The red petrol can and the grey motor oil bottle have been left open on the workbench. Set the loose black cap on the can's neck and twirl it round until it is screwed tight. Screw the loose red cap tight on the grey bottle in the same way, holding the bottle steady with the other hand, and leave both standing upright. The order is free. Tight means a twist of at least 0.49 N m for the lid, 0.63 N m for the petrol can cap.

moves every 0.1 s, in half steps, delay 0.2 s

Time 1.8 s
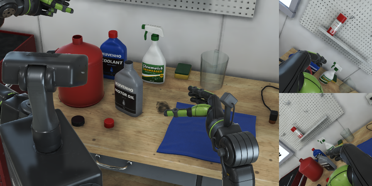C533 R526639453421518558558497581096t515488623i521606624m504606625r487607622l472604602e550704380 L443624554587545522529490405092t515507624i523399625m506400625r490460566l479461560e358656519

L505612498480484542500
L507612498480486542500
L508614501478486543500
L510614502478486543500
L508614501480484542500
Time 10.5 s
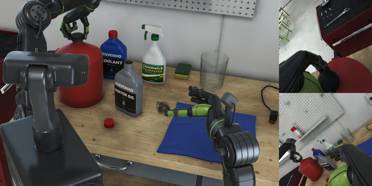C533 R526639453420518558558497581096t515488623i521606624m504606625r487607622l472604602e550704380 L441664601502600502599498489043t515485624i524427626m507426625r490457556l478458551e418620537

L501502498499500504500
L501506498496506505500
L500504500499536504500t501489499
L500504500500570500500t501487498i499506499m500506498
L498502499500594500500t501486498
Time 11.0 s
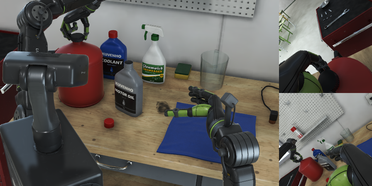C533 R526639453420518558558498581096t515488623i521606624m504606625r487607622l472604602e550704380 L441665601499600500598501478043t515485625i524426626m506426626r490457556l478458551e416620537

L500504500498606499500m500507498e395516478
L500502500500608500500t500484498i499507499
L500502500500610500500t500483498i499508499m500508498
L501504498500610500500
L501504498500610500500t500485498m500507498e420582503
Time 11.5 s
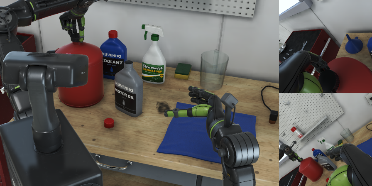C533 R526639453420518558558497581096t515488623i521606624m504606625r487607622l472604602e550704380 L441665601500600500529500404043t516485625i523427626m506427625r490457556l478458551e389627532

L501504498499610502500t499486498i499507498
L501504496499610502500t498488498m500506498
L501504496500610500500t497489499i499506499
L501504496500608500500t498487498i499507499m500507498
L500504496500594500500t499481497i499510499m500510498
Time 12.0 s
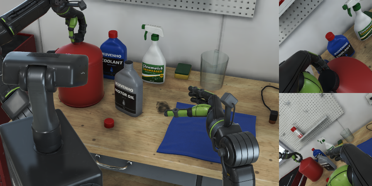C533 R526639453421518558558497581096t515488623i521606624m504606625r487607622l472604602e550704380 L441665601500600500441500419043t517484625i523426625m506426625r490457556l478458551e376649537

L500504496500582500500t499480496i499511498
L500506496499576502500e537504526
L498506495499570502500t499483497i499510498
L497504497499568502500t500485497i499509498m500509497
L497504497499568502500t500486498m500509498
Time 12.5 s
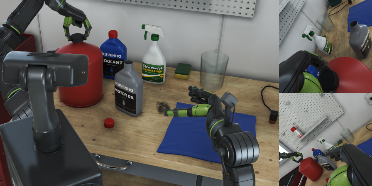C533 R526639453421518558558497581096t515488623i521606624m504606625r487607622l472604602e550704380 L442665601500600500401500489042t515483624i524426625m506425625r490457556l478458551e385654545

L497504497499568502500
L495504496500568500500t501483498m500510498
L497504497500554500500t501482497i499510498m500511497
L497504497500528500500
Lt501483497m500510497
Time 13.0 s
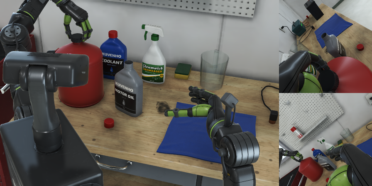C533 R526639453421518558559498581096t515488623i521606624m504606625r487607622l472604602e550704380 L442665601500600500409500541043t515484625i524426625m506426625r490457556l478458551e402643548

Li499509499
hold
Lt500491499i499505499m500505499
L497502497t500499500i500500499m500500501
Lt500502500i500498500m500498500
Lt500504500i500496500m500496500
Lt500509500i500490501m500490500r500501502l500501501
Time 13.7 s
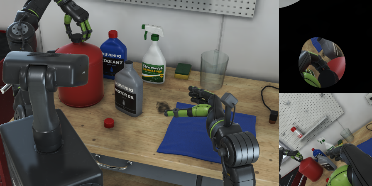C533 R526639453420518558558497581096t515488623i521606624m504606625r487607622l472604602e550704380 L442666601500600500410500544047t515486624i524424625m506424625r490457556l478458551e403643549

L499498497t500507500i500489500m500489500r500503503l501502505
Lt500503500i500494500m500494500r500502506l500501503
Lr500501504l501502503
Ll501502503
Lr500500502
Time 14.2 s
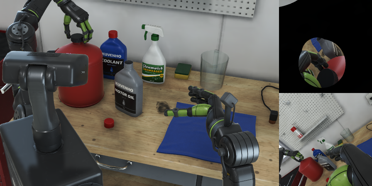C533 R526639453420518558558497581096t515488623i521606624m504606625r487607622l472604602e550704380 L441666601500600500410500544063t515492625i524414625m506414625r490460561l478460555e403643549

L499496497500484500500r500500502l500500502
L499496497499456502500r500500502l500500502
L497498497500438500500r500500502
L498496495501434498500r500500502l500500501
L500496496500436500500l500499501
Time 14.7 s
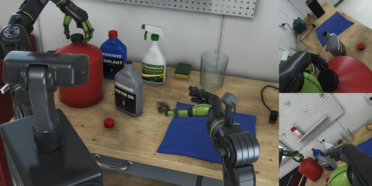C533 R526639453420518558558497581096t515488623i521606624m504606625r487607622l472604602e550704380 L441666601500600500401500512063t514492625i524415625m506414625r490460565l479462559e393647547

L501496498500436500500r500500501
L503496499503436499500e470548495
L503496497503436499500e469524486
L500494496500436500500
L498494495500424500500
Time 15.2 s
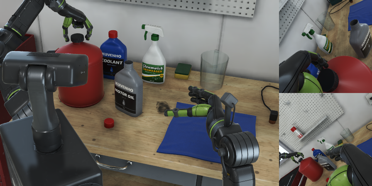C533 R526639453421518558558497581096t515488623i521606624m504606625r487607622l472604602e550704380 L442666601500600500409500458063t514492625i524415625m506414625r490460566l479461560e382659544

L497496497500408500500
L497496497501400498500
L499496497501398498500
L501494498501396498500
L503496499501396498500e546422496
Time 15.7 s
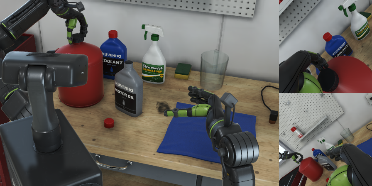C533 R526639453420518558558497581096t515488623i521606624m504606625r487607622l472604602e550704380 L441666601500600500481500402063t515492625i524415625m506414625r490460566l479461560e377648537

L503498497501398498500
L501496496501398498500
L501496498500398500500e594428500
L501498498500398500500e608430497
L501498496501406498500
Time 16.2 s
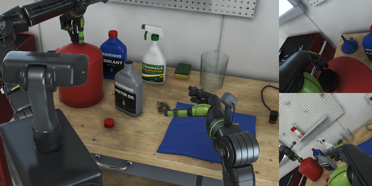C533 R526639453421518558559497581096t515488623i521606624m504606625r487607622l472604602e550704380 L441666601500600500571500429063t515492625i524415625m506414625r490460566l479461560e395628537

L500498496500420500500
L497498497500450500500
L497496497500480500500
L497496497
hold
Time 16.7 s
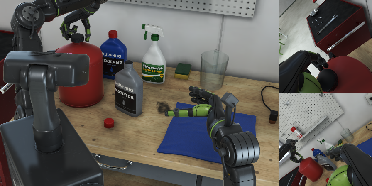C533 R526639453421518558558498581096t515488623i521606624m504606625r487607622l472604602e550704380 L441666601500600500596500473063t515492625i524415625m506414625r490460566l479461560e413622538

Lt500498500i500503500m500502500
L501498498t500488500i500512500m500512500
L500496500i500512500m500512500
Lt500489500i500510500m500511500
L499496497502502501500t501500500i500501500m500501500
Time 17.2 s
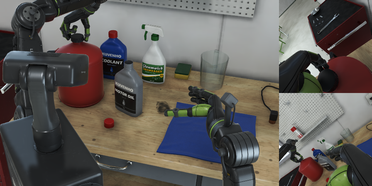C533 R526639453421518558558497581096t515488623i521606624m504606625r487607622l472604602e550704380 L441666601500600500596500472045t514484625i524424626m506424626r490460566l479461560e413622539

L501496498502526501500t502483496i499508498m500508497r500500498l500500498
L501496496500562500500t503468491i498515497m500515495r500500497
L500496496501588498500t504460486i498520495m500520493r500500497l501500497e413512481
L499496497501602498500t503462487r500500497
L501496496500606500500t503460485i498522494m500522492r500500497l501499498
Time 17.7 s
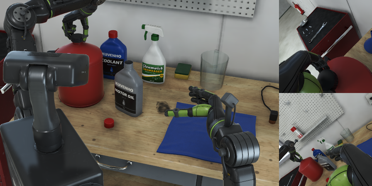C533 R526639453420518558558497581096t515488623i521606624m504606625r487607622l472604602e550704380 L441666601500600500577500437041t515482624i524425625m506425625r490460563l479461557e402624536

L501496496500606500500t503460486r500500497l501499498
L501496496500608500500t503462487i497521495m500521493r500500497l500500498e419578500
L500496494500608500500t502465489i497519496m500519494l500500498
L500500494499608502500t502469491i497516497m500516495r500499497l500500498
L500502494499608502500t501473493i498515497m500515496l500499498
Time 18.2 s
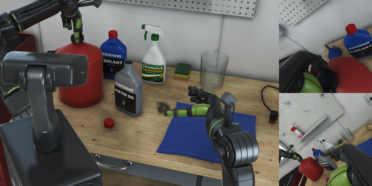C533 R526639453420518558558497581096t515488623i521606624m504606625r487607622l472604602e550704380 L442666601501600500487500401041t515482624i524426625m506425626r490460559l479460554e378642535

L500506494500608500500t501477494i498513497m500513496l500499498
L500512494500608500500t501479495i498512497m500512496r499499499
L500512496499592502500m500513496l500499499e534540536
L499512497499570504500t502472493i498515497m500515495r500499499e538522531
L499514497499556504500t503462487i498520495m500520493r500498499e532508522
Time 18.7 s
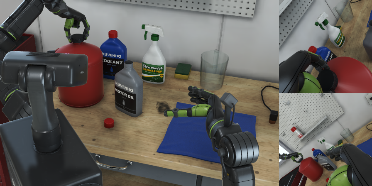C533 R526639453421518558559497581096t515488623i521606624m504606625r487607622l472604602e550704380 L442666601501600501408502460042t516482624i523426625m505425625r490458557l478458551e380659543

L499514497497554503500t501460486i498521495m501520493e524474509
L498514499496556505500t499460486e527446501
L499512497499558504500t499460486m501520493e538446507
L500512496499560504500i499523494
L499512497499560504500t492461487m501518494
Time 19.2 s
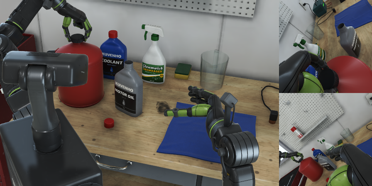C533 R526639453421518558558497581096t515488623i521606624m504606625r487607622l472604602e550704380 L442666602501600501400501509039t527480624i522425625m504428624r490457556l478458551e388650545

L501512498499546504500t487463487i500522494
L500512496497524501500t483465489i500522495m502514496
Lt479467490i500519496m502511497
Lt477470491i501517497m502510497
Lt478473493i501516497m502509497
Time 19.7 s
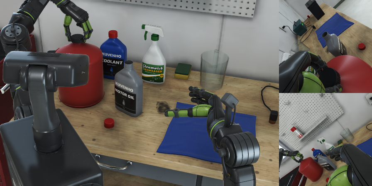C533 R526639453420518558558497581096t515488623i521606624m504606625r487607622l472604602e550704380 L442666602502600500405502532037t533479623i522425625m504430624r490457556l478458551e398644548

Lt491487498i501508499m501504499
L500510496499506504500t501500500i499500500m500501500
Lt501502500i499498500m500498500
L501508496t499504500i499496500m500496500
L501486496t493512501i500488500m500487500r500502502l500501502
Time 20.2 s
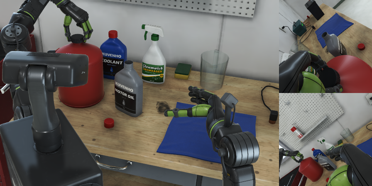C533 R526639453420518558558497581096t515488623i521606624m504606625r487607622l472604602e550704380 L442667602501600500406501533040t534481623i521423625m503429625r490457556l478458551e399644548

L500454494t490522500i501481499m501479500r500501504l501502503
L504440482506496500500t486515501i502489500m502484501r500503504l501502506
L512444468518490498500t489506500m502492500r500501505l500500504
L514448461523488496500t492499500r500500504l500500503
L515452459525486494500r500500504l500500502
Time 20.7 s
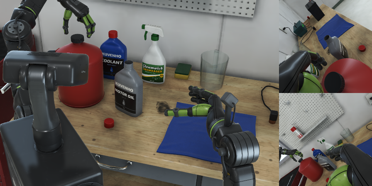C533 R526639453420518558558498581096t515488623i521606624m504606625r487607622l472604602e550704380 L444658599501600506405499531078t520500624i523407625m505408625r490460561l479460556e397640545

L523466449524484492500m501500500r500500502
L534482438524484487500t499500500r500500502l500500501
L538488431523484485500r500500502l500500501
L537492433520486486500e483572513
L532496442513488488500
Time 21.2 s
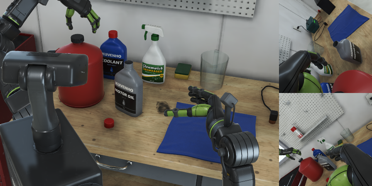C533 R526639453420518558558497581096t515488623i521606624m504606625r487607622l472604602e550704380 L452650584508595531401503515076t516499624i523408626m506408625r490460566l478460559e382652542

L528500448509490486500l501501501
L527500450509490486500e511550517
L531502445509490488500e482514491
L537516433504486484500e446486461
L544532420500484477500e437488451
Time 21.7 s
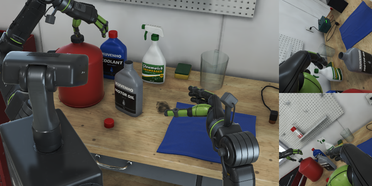C533 R526639453420518558558498581096t515488623i521606624m504606625r487607622l472604602e550704380 L461651570516590541401515505076t516499624i523408626m506408625r490460566l479461560e382665545

L542560422493482478500e440490448
L537584433485478482500
L531604452478476490500
L524614470472476496500
L518620481466474505500
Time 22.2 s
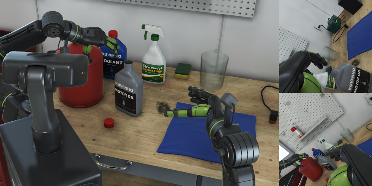C533 R526639453421518558558497581096t515488623i521606624m504606625r487607622l472604602e550704380 L471673553520592534406528482076t516499624i523408626m506408625r490460566l479461560e368661533

L514620486462474511500
L512618491461474518500
L510614497463474520500
L507590498473482516500
L503560499486492508500
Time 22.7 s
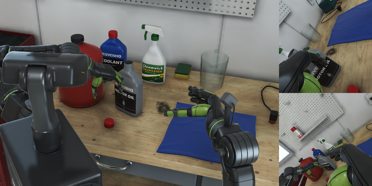C533 R526639453421518558559497581096t515488623i521606624m504606625r487607622l472604602e550704380 L474706549502600503411503454076t516499624i523408626m506408625r490460566l479461560e373660538

L499528497
L498508495
hold
hold
L498518499t499496500i501502500m500503500
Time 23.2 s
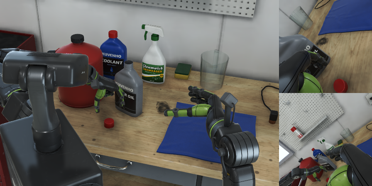C533 R526639453421518558558497581096t515488623i521606624m504606625r487607622l472604602e550704380 L473712549500600500412500452076t516499624i523408626m506408625r490460566l479461560e375661540

L497540501t499493500i501504500m500505500
L497558501i500504500m500505500
L498566499t500495500i500504500m500505500
L499556497i500505500
L499540497t501491500i500504500m500504500r500500499l500500499
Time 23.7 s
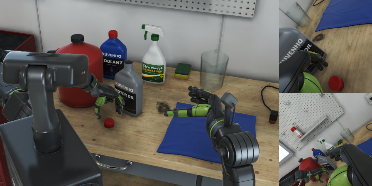C533 R526639453421518558559497581096t515488623i521606624m504606625r487607622l472604602e550704380 L473725550500600499412500452063t515492624i524413626m506414625r490460566l479461560e376661541

L499524497t500499500i500502500m500501500r500501500
L501512498r500501500
L500504500m500499500r500500501
Lr500499500l500500501
L499498497
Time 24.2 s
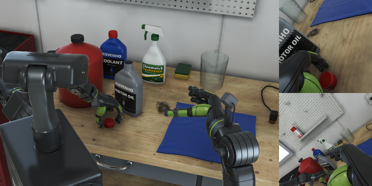C533 R526639453421518558558497581096t515488623i521606624m504606625r487607622l472604602e550704380 L473731550500600500412500452059t515490624i524416626m506416625r490460566l479461559e378662542

hold
R500502500 Lt500493500i500506500m500506500
R499514521 L499496497t500487500i500512500m500512500
R498528546500502500500 Lt500488500i500512500m500512500
R496546575500506500500 Lt500490500m500510500
R496560597500506500500 Lt501492499i499505499m500504499r500500499l500500499
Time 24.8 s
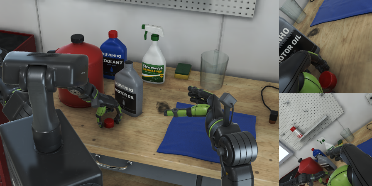C533 R526642458421518558559497581096t515488623i521606624m504606625r487607622l472604602e550706382 L473730550500600500412500452038t515480624i524426626m506426625r490459566l479461560e378662542

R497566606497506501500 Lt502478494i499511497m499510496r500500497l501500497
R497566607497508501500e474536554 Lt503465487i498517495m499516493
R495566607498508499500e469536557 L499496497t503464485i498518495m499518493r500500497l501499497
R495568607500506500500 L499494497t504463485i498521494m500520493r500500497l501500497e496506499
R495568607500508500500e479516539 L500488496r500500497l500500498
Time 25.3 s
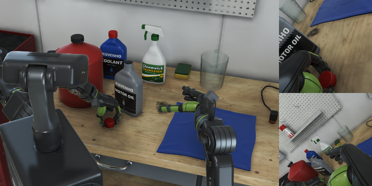C533 R525659487424519562563498578096t515488623i521606624m504606625r487607622l472604602e543716396 L473730550500600500412500452031t515475624i524429625m505429625r490460563l479461557e378661542

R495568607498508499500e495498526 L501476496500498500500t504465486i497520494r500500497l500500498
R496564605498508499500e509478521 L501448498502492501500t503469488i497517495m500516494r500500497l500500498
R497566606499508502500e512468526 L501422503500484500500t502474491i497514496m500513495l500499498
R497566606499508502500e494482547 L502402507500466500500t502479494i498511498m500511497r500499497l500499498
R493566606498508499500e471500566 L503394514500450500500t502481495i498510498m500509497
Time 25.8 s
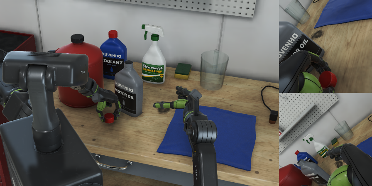C533 R523680520427519566567499574096t515488623i521606624m504606625r487607622l472604602e542714404 L473717551500600500417500444031t515476624i525430625m506430625r491460558l479460553e376662541

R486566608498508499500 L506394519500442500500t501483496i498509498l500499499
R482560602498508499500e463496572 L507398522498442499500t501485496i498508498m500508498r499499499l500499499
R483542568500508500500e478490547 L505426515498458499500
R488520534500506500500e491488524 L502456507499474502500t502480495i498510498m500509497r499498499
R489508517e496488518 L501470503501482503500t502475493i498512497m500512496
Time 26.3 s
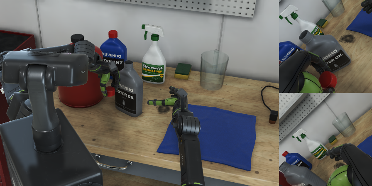C533 R519695545431520569571500571096t515488623i521606624m504606625r487607622l472604602e534713421 L474694556501600499450500413032t515476624i524430625m506429625r490458556l478459551e391672551

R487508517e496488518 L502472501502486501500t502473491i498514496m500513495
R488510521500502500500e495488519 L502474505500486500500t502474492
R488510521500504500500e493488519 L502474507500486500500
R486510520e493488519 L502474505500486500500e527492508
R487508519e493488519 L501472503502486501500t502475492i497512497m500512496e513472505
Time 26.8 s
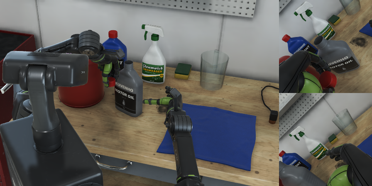C533 R515698551432520570572500570096t515488623i521606624m504606625r487607622l472604602e533710425 L475687558500600500463500407031t515476624i525431625m506430625r490457556l478459551e402676555

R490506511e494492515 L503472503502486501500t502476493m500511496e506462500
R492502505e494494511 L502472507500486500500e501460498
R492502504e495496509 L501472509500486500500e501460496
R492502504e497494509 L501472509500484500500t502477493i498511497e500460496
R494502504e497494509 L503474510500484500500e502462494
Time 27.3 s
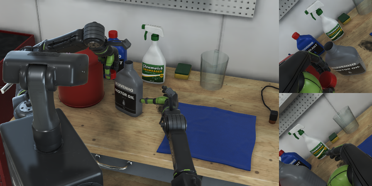C533 R513700554432520570572500570096t515488623i521606624m504606625r487607622l472604602e532708428 L476681560500600500475500403031t515476624i524430625m506430625r490457556l478459551e404666555

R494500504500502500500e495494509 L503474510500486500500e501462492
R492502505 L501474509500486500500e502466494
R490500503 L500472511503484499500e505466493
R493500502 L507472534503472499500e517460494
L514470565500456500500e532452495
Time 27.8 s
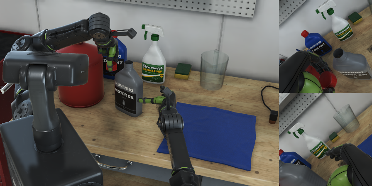C533 R511701556433520571572500569096t515488623i521606624m504606625r487607622l472604602e531708430 L476674564500600500489500401031t515476624i524430625m506430625r490457556l478459551e405656554

L514480565500462500500e529464496
R501498496 L511494545502480501500
L504498523
hold
hold
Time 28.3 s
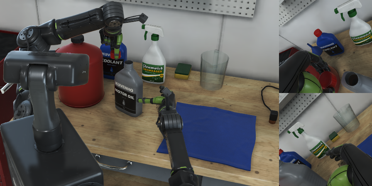C533 R511701557433520571572500569096t515488623i521606624m504606625r487607622l472604602e531708430 L480671578500600500514500401031t515476624i524430625m506430625r490457556l478459551e411648553

hold
hold
hold
L500498496500498500500
R498496495
hold
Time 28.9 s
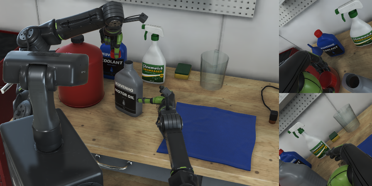C533 R511701557433520571572500569096t515488623i521606624m504606625r487607622l472604602e531708430 L480671578500600500515500401031t515476624i524430625m506430625r490457556l478459551e411648553

R500496496
hold
hold
R490498505t500509501i500491501m500491500r500491500l500493504e500486511
R480500514t500512501i500488501m500488500r500488500l500491505e498478518
R468500524t500514501i500487500m500488500r500488500l501491504e487476529
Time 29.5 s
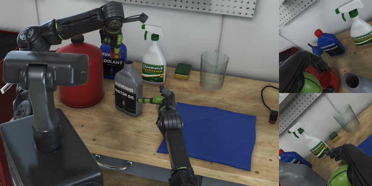C533 R510701557433520571572500569096t515490624i521603625m504604625r488604622l472603603e531707430 L480671578500600500515500401031t515476624i524430625m506430625r490457556l478459551e411648553

R460500532t500512500i500489500m500488500r500488500l501490504e478474537
R457502535t500512500i500488500m500488500r500488500l500492502e472474541
R457502535t500512500i500487500m500488500r500488500l500484501e468476541 L500498496
R458502534t500512500i500488500m500488500r500488500e464478540
R461500530t500510500i500488500m500488500r500488500l500489500e463480537
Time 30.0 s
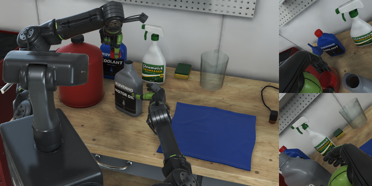C533 R500702566432520571572500569056t515511624i521581625m504583625r488583622l472584609e526701439 L479671578500600500515500401031t515476624i524430625m506430625r490457556l478459551e411648553

R471500521t500498500i500495500m500488500r500488500l500487500e469486531
R480500514t500505499i500497499m500499499r500496500l500497500
R490500505t501524495i500491498m500499498r500498499
Rt503541489i499485497m500496498r500503500
Rt503542487i499481495m500492497r500496499
